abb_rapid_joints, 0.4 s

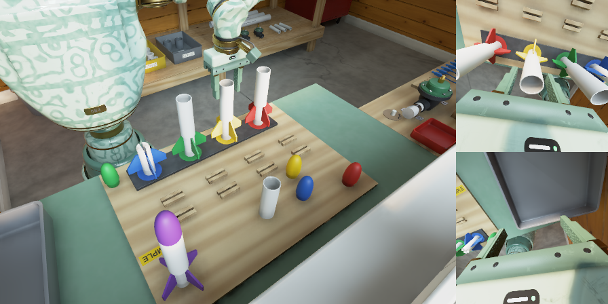R joints 114 51 -101 106 -114 107 -161, 478 -254 249, 0 0 -100, 0 -100 0, 110. L joints 110 87 -102 138 125 -108 94, 318 347 196, -1 0 -100, 14 -99 0, 57. Torso joints 308. Base. Camera 909 68 620, -63 30 -71, 43 90 1
T_ROB_R: MoveAbsJ [114.2,51.3,-101.5,105.8,-114.4,107.3,-161.0], vmax, fine, tool0;
T_ROB_R: g_MoveTo 110.0;
T_ROB_L: MoveAbsJ [109.8,87.3,-102.4,138.3,124.7,-108.4,94.0], vmax, fine, tool0;
T_ROB_L: g_MoveTo 57.1;
Set_torso [308.3];
Set_base [0.0,0.0,0.0];

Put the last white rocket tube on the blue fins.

T_ROB_R: MoveAbsJ [114.1,51.3,-101.5,105.7,-114.4,107.3,-161.0], vmax, fine, tool0;
T_ROB_L: MoveAbsJ [115.2,85.1,-96.3,135.8,139.3,-119.1,99.7], vmax, fine, tool0;
Set_base [0.1,0.0,0.0];
